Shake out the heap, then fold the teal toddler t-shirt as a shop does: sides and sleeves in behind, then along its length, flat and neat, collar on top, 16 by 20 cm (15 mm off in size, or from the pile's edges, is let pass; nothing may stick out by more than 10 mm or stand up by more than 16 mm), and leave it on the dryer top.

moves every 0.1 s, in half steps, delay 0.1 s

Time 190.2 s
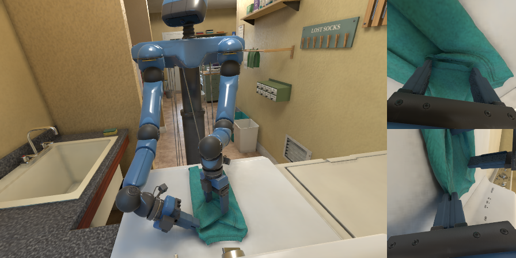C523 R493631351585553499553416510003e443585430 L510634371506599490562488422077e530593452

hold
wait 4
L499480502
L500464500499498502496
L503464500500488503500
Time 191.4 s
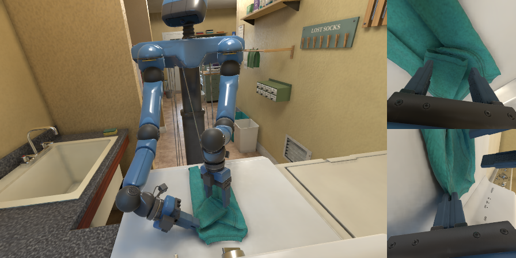C523 R493631351585553499553416510003e443585430 L512626370503600492573492432067e530590449

L531492474505464509493
L533492472505466509500
L533494472505466509494
L531496474502466510500
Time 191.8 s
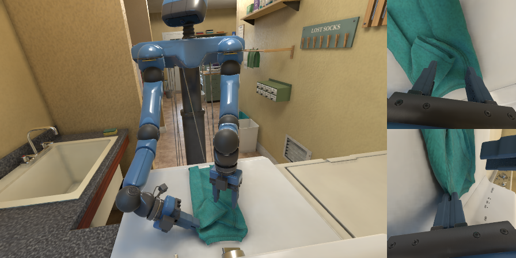C523 R493631351585553499553416510003e443585430 L518624365498600496588500453053e535584443

L530498475502466510493
L527502476505466509500
L528506478505466509494
L526508477504466508500
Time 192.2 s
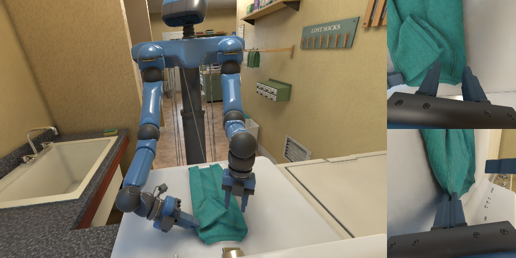C523 R493631351585553499553416510003e443585430 L524624359491600499597508478040e540577438

L526510477504466508497
L522510482502472507500
L516508487501482506500
L507504495500492503500
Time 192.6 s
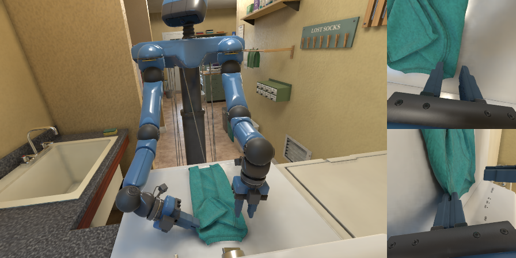C523 R493631351585553499553416510003e443585430 L530626354485599499599515503031e544572434

hold
hold
L498516499500502497500
L498534499501506496500
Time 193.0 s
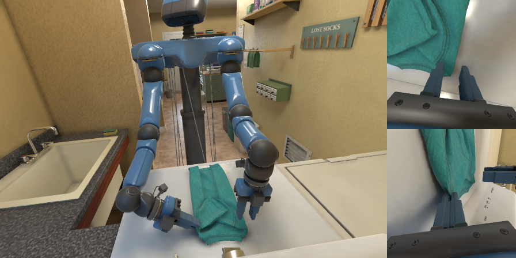C523 R493631351585553499553416510003e443585430 L531627353484599499599516507031e545571434

L498536499
L498528499
L500520500
L499512502
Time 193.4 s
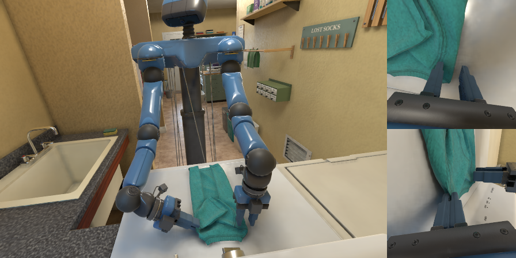C523 R493631351585553499553416510003e443585430 L530634353486599500599514504031e544568433

L499506502
hold
hold
L500498500500500500495
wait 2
